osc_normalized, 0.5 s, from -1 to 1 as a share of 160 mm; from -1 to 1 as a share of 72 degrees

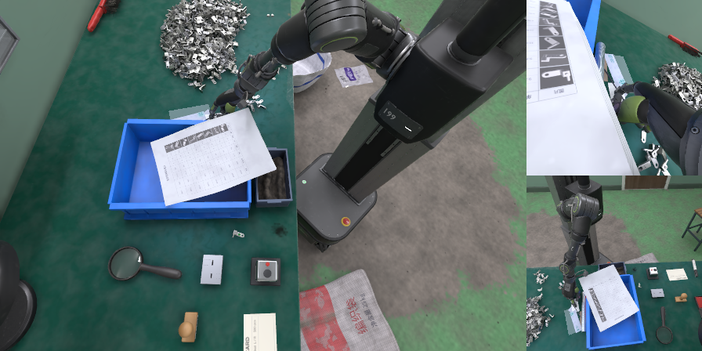R 347 -397 777, 13 26 -96, 33 -92 -21, 0, tips 33 71 87, 31 104 107, 6 47 62, -12 44 58, -26 42 54. Camera 661 17 1501, -33 -24 -91, -72 69 8

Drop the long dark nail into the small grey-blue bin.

[-0.002, -0.059, 0.044, -0.001, -0.004, -0.040, 1.00, 0.000, 0.000, 0.000, 0.000, 0.000, 0.000, 0.000, 0.000, 0.000, 0.000, 0.000, 0.000, 0.000, 0.000, 0.000]
